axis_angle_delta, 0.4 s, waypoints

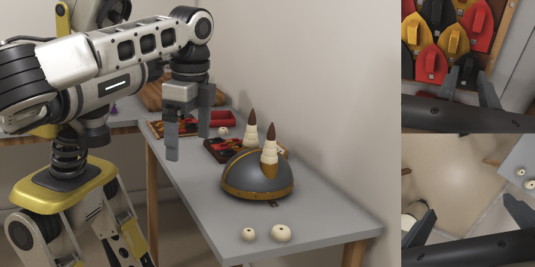R 378 -140 333, 0 0 -100, 0 100 0, 110. L -107 746 39, -2 0 -100, -71 70 1, 31. Base. Camera 733 -812 651, -41 83 -37, 89 45 2

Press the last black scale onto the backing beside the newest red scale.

right position: 0.0 0.0 0.1
left position: 0.3 -0.1 0.2; rotation: -0.76 -0.56 -0.32 0.4; gripper: 3.6
base: 0.0 0.0 0.0
